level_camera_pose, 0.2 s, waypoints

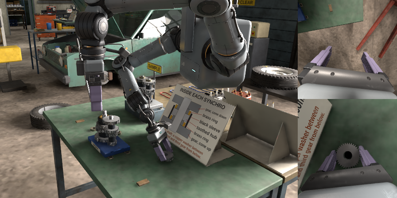R 91 702 1183, 45 86 -22, -45 0 -89, 70. L -149 286 775, 0 100 0, 22 0 -97, 94. Base. Camera 732, 0 34 94, 100 -1 0
R523676546545586478455500411070 L463571444500600500522500403094 B500500500

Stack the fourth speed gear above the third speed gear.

R523674546545587477454500411060 L463572444 B499500500
